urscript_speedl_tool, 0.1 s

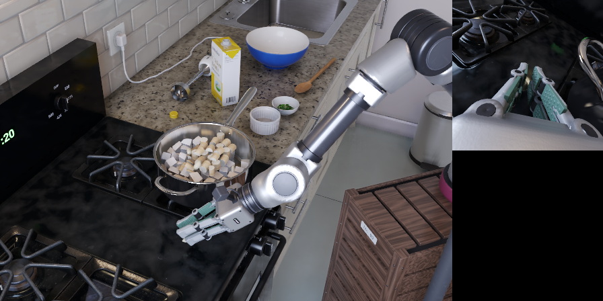R -61 829 793, -82 57 -5, -7 -1 100, 12. Camera 879, 1 61 79, 100 -2 0

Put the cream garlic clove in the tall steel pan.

speedl(in_tool([0.046, -0.024, -0.026, 0.00, 0.00, 0.00]), a=5)
rq_move(236)
